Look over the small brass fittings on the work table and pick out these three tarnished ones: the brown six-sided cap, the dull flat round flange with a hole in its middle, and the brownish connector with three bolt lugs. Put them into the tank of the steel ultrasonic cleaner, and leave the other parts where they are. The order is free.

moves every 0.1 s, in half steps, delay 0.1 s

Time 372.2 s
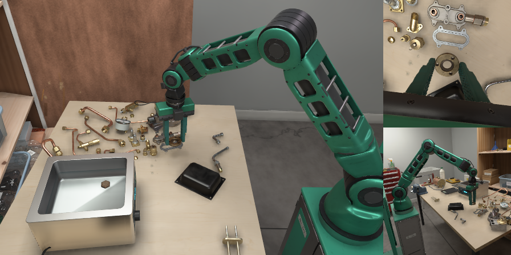C538 R492685469500600500594500534052e562559416

R462410444
R451422432
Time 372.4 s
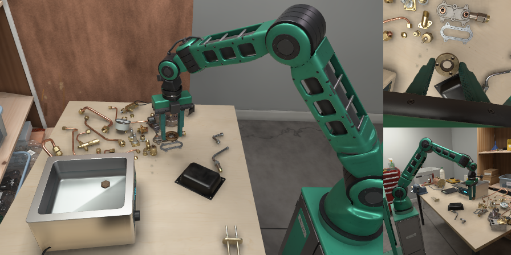C538 R489675465500600500594500534052e565556414

R445434422
R443450420
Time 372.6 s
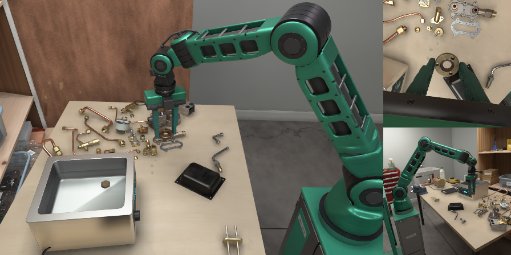C538 R483667457500600500594500534052e567554411

R441460416500500500500
R437468411
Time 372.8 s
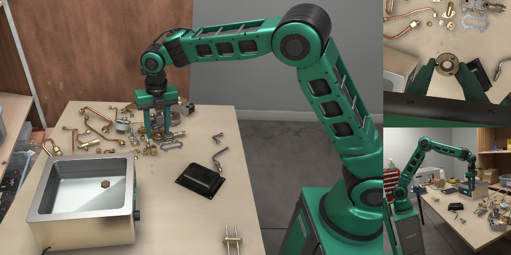C538 R477663449500600500594500534052e566554408

R437478411
R437484411
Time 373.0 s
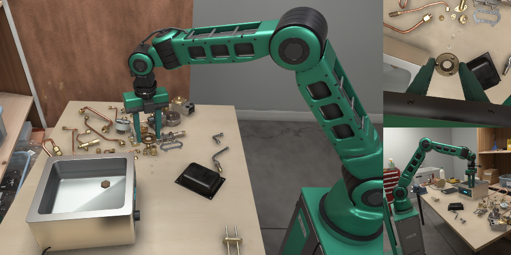C538 R470660440501600500594499534052e564555405

R436486409
R436492407
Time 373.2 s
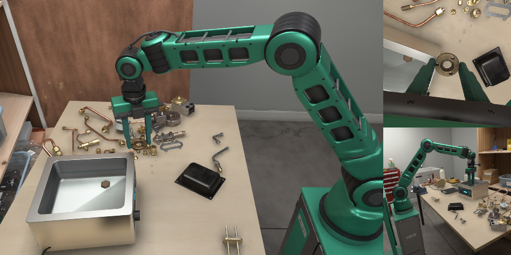C538 R464658430501600500594499534052e561557403

R436498407
R436506409
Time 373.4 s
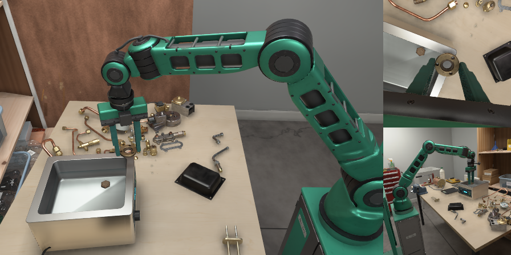C538 R457658421501600500594499534052e558559401

R437514413
R439526412
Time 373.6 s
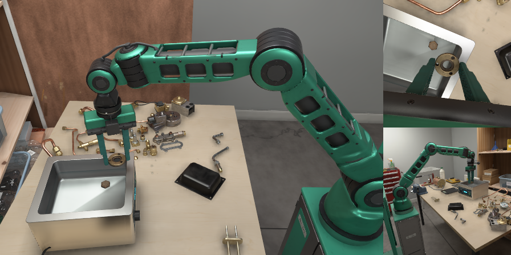C538 R450659411501600500594499534052e553563398

R443540418
R451558428
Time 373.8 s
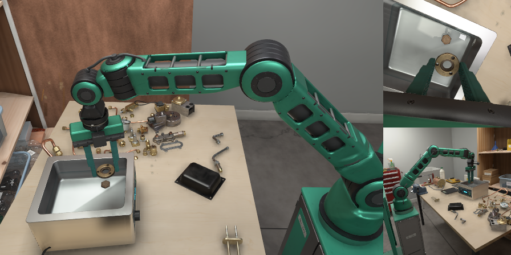C538 R443662402501600500594499534052e547569395

R458574442
R474582459
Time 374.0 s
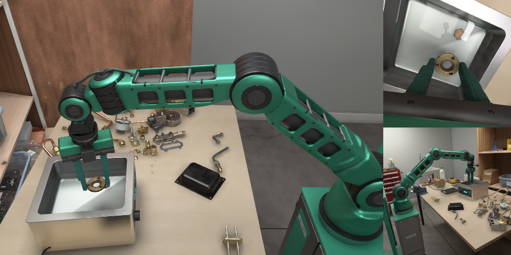C538 R439667397501600500594499534052e542575392

R485582473
R496570488
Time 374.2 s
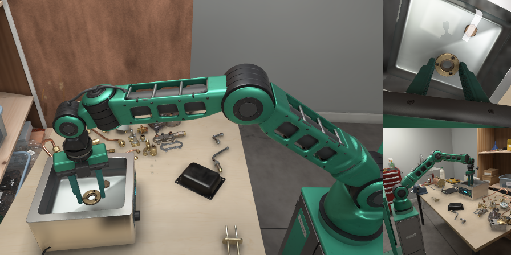C538 R435678391501600500594499534052e538580390

R500558496
R502536502
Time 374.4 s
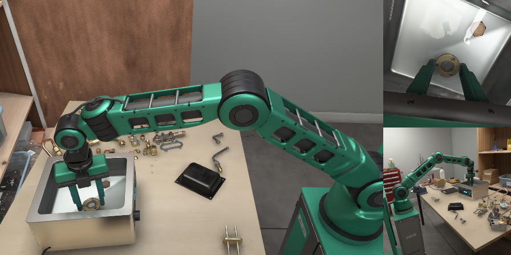C538 R435685390501600500594499534052e536583389

R502524500500500500517
R504510500
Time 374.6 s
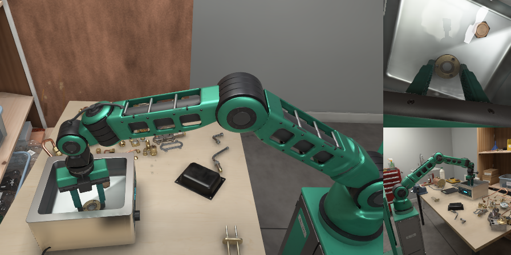C538 R435689391500600500594500534052e535585389

hold
R504498500
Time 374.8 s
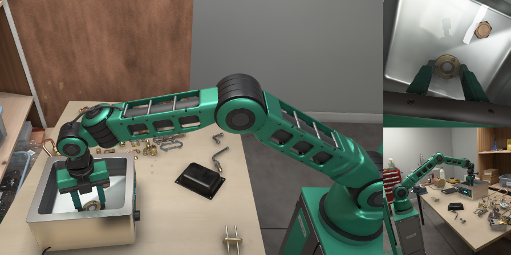C538 R435690391501600500594499534052e534586389

hold
hold
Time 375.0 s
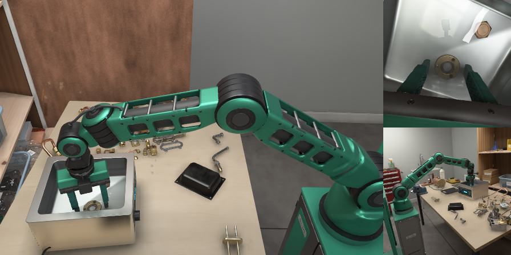C538 R435690391501600500594499534069e535585389

hold
hold
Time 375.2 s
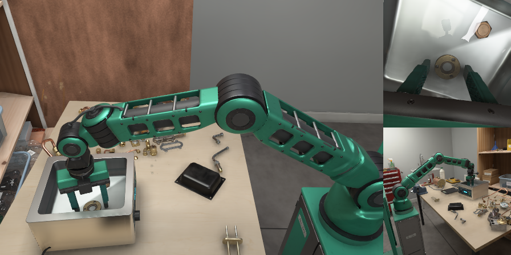C538 R435690391501600500594499534069e534586389

R504482500
R504464500
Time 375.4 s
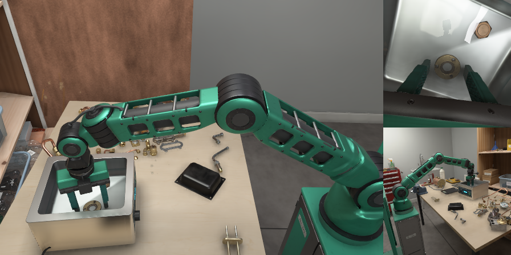C538 R435690391501600500594499534069e534586389

R504438502
R504422508500500500491
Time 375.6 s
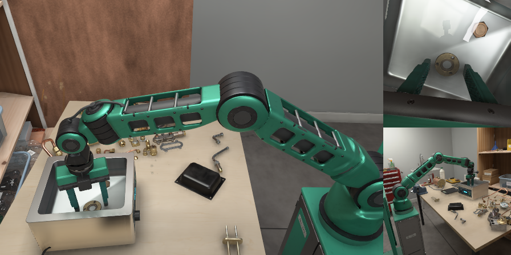C538 R435686391501600500594499534069e535584389

R509406526
R512404547500504500500
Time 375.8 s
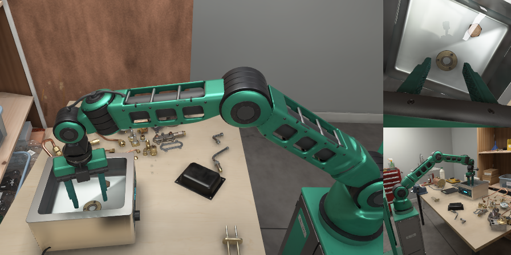C538 R435677392501600500594499534069e537582390

R517414569500508500500
R521434583500510500500
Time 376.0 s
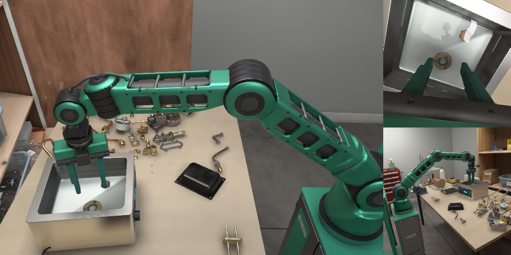C538 R436667397500600500595500533060e539579392

R524454597500514500500
R526470603500516500500
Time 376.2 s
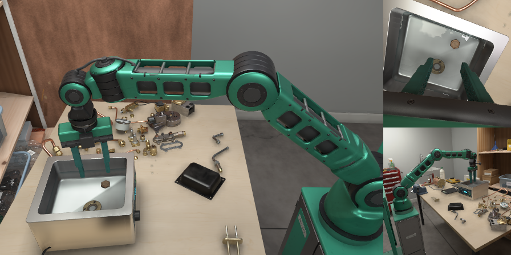C538 R438661407500600500596500529060e541576397

R528484613500516500500
R528494611500516500500
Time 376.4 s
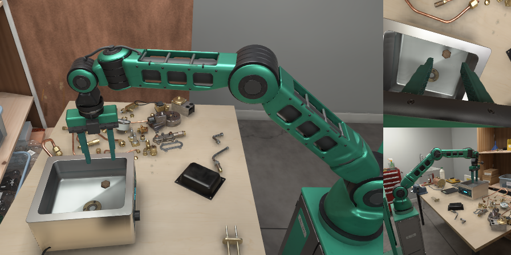C538 R440659418500600500597500523060e543574402

R526504609500516500500
R528510611502518500500
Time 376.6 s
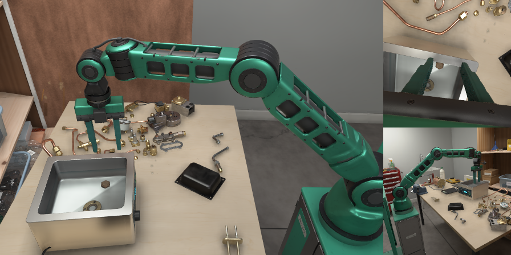C538 R442659429500600500599500517060e545574408

R526514609502518500500
R526516609500516500500
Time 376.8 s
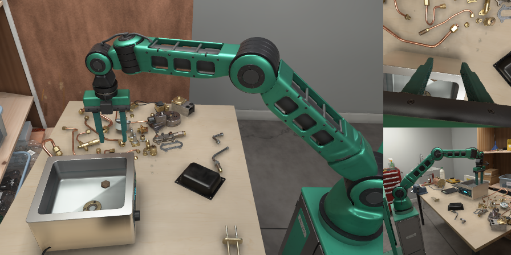C538 R445660440500600500599500511060e545574413

R528520613500516500500
R526522607500516500500
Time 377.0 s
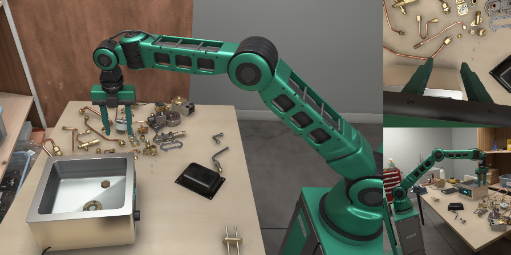C538 R446661449500600500600500507060e546576419

R526528607500518500500
R526528605502518500500e480562555
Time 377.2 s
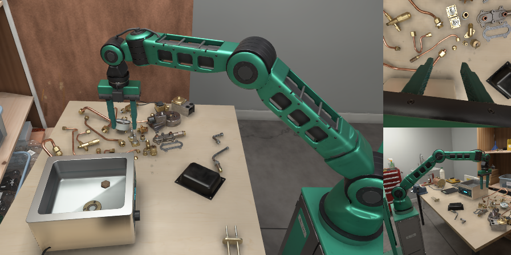C538 R449665463501600500600499499060e546578425

R528532607502518500500e480566555
R526536603502516500500
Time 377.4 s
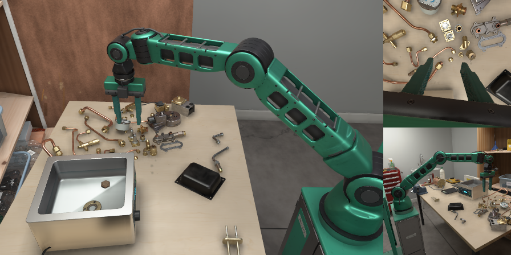C538 R451667472501600500600499494060e546581430

R524546601500516500500
R522550593500514502500
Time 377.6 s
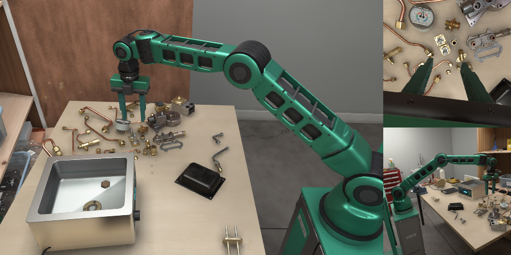C538 R454672485501600500599499487060e546585436

R521558583502512502500
R518556563502510502500
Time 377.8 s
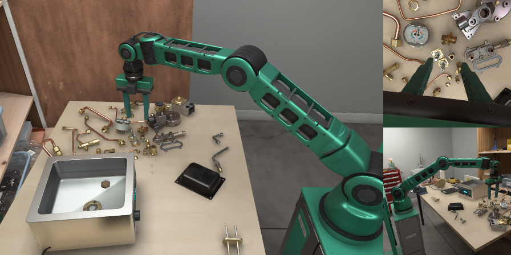C538 R456678495500600499598500482060e546591442

R514558543
R511550528
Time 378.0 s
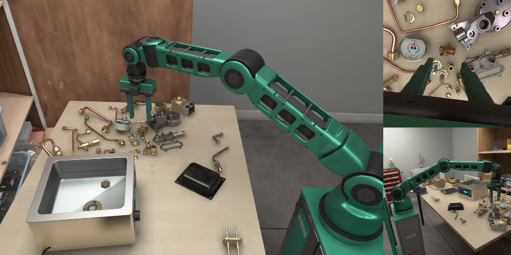C538 R457684501500600500598500479060e546596446

R506536512
R506526504
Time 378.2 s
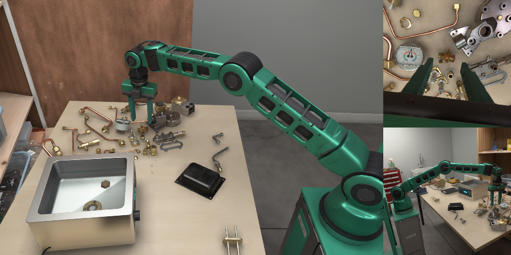C538 R457689503500600500598500478060e545599448

hold
R504502498
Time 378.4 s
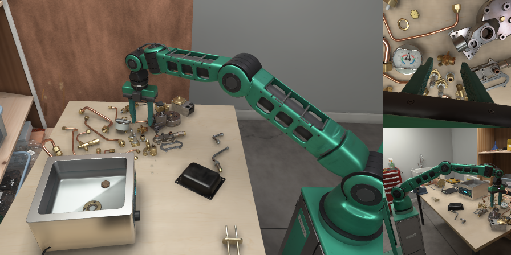C538 R458692503500600500598500478060e545600449

hold
hold
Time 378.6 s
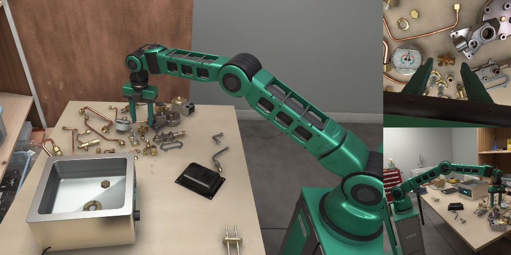C538 R458692503500600500598500479060e545600449

R502512500
R500530500500498500500
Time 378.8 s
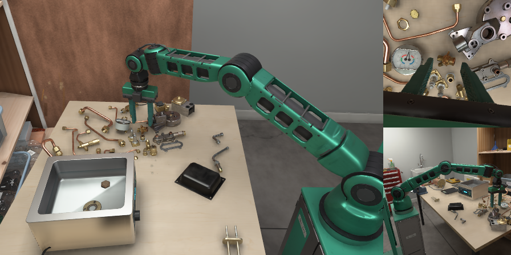C538 R458692503500600500598500479060e545600449

R500544498
R502544498500498500500
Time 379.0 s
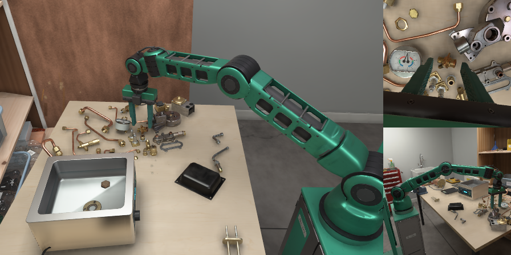C538 R457696504500600500598500479060e544602449

R504534500
R504522500
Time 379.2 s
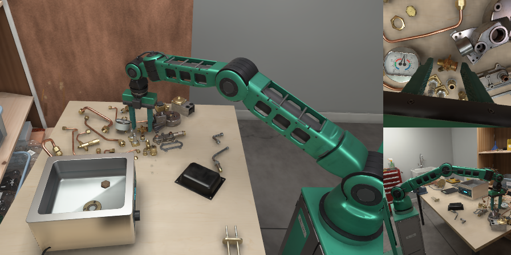C538 R457701503500600500598500480060e543604449

hold
R504502498
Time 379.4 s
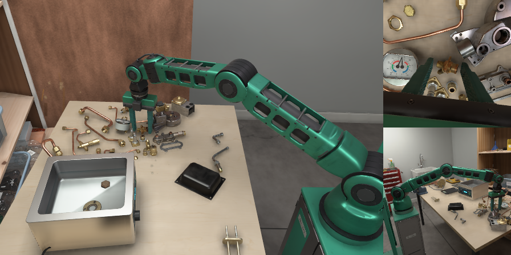C538 R457703504500600500598500480060e543605449

hold
R504498498500500500460
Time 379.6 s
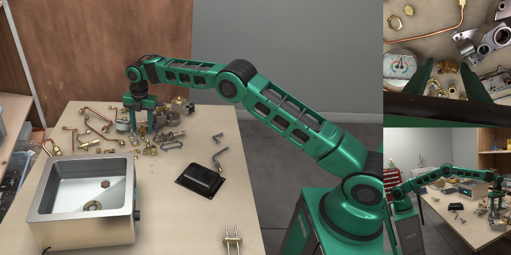C538 R457703504500600500598500480060e543605449

R504498498500500500460
R504498498500500500460
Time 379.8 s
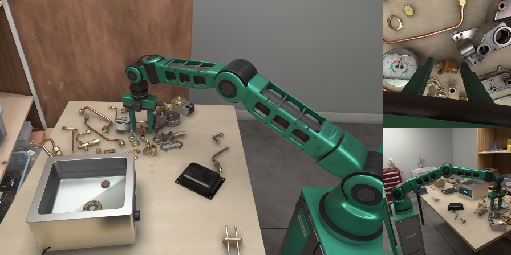C538 R457703503500600500598500480060e543605449

hold
R504498500500500500460
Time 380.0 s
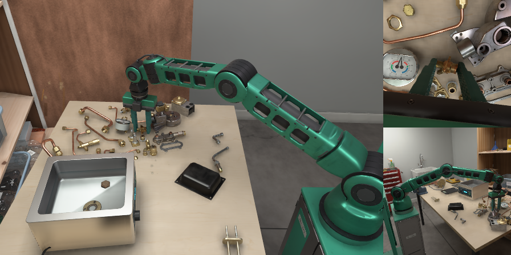C538 R457703503500600500598500480045e543605449

R504498500500500500490
R504498498500500500490
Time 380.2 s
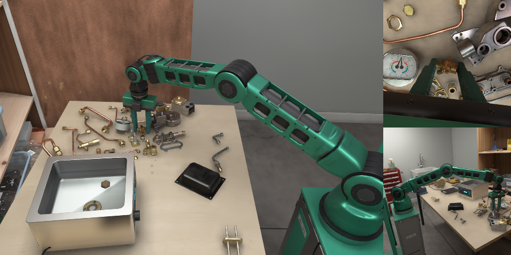C538 R457703504501600500598499480045e543606450

R504498498500500500490
hold
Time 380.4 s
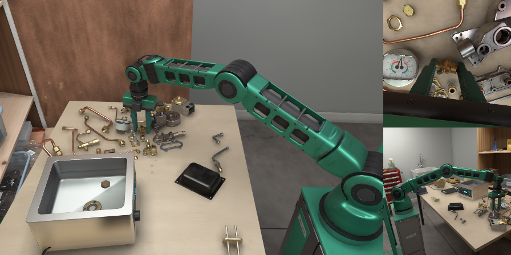C538 R457703503501600500598499480045e543606450

hold
hold
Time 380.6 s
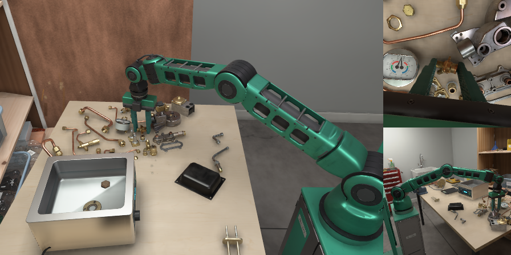C538 R457703504501600500598499480045e542606450

hold
hold
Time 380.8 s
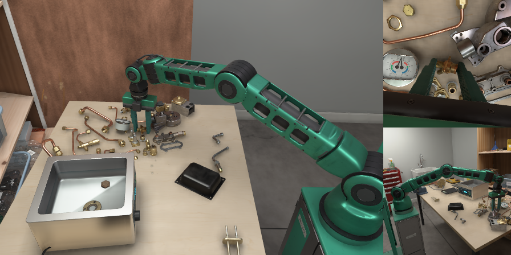C538 R457703504501600500598499480045e542606450

R504482498
R504462498
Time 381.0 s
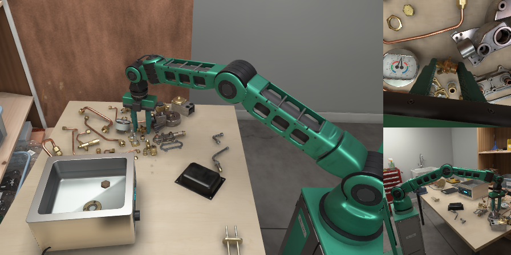C538 R457703504501600500598499480045e543606450

R504434494
R502418488
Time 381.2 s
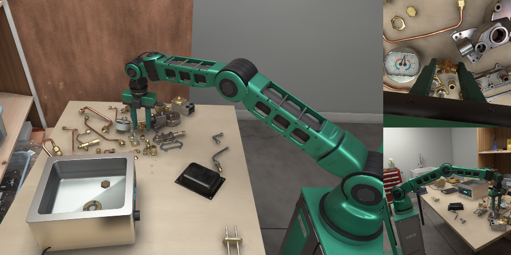C538 R457698503501600500598499480045e543605449

R497402472
R492400454
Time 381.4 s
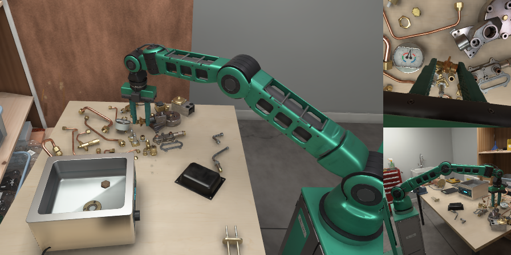C538 R457689502500600500598500480045e544601449

R485406435
R481420423
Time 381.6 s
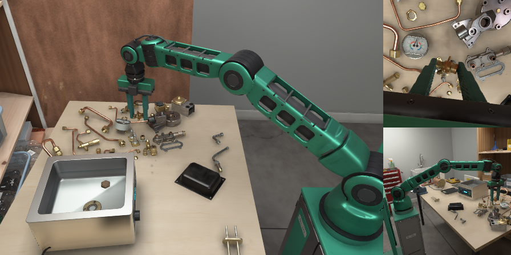C538 R455679497500600500598500480045e545596446

R476430407
R474440401
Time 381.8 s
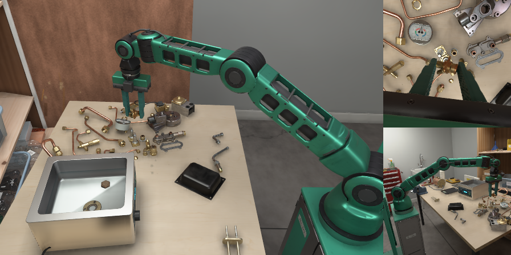C538 R452671488500600500598499480045e545592442

R474456397
R474462395
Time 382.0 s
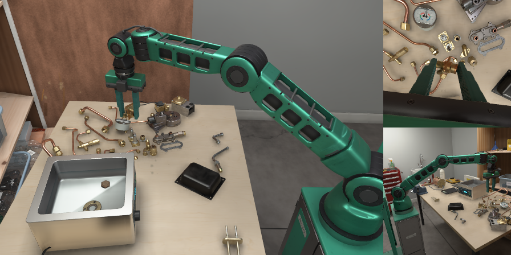C538 R449666478501600500598499480045e544588436

R470466391
R470474391
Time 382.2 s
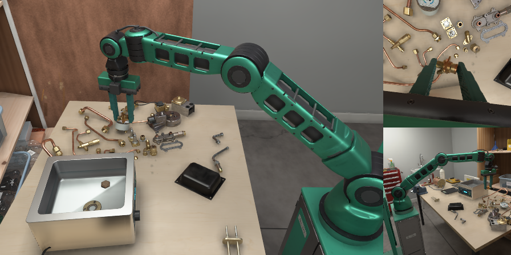C538 R446662467501600500598499480045e544585430

R472478391
R472482391500498502500
